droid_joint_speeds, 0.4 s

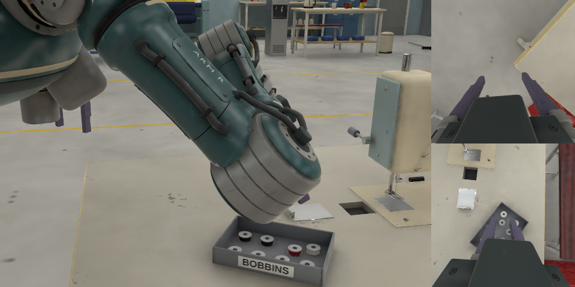R joints 5 47 -16 139 23 -114 80, 289 -305 109, 33 -33 -88, -71 -70 0, 28. L joints 61 47 -61 75 70 -91 23, 397 295 86, 0 0 -100, 0 -100 0, 80. Torso joints 533. Camera -304 -552 383, 80 52 -31, 55 -84 1

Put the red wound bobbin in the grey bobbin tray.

done
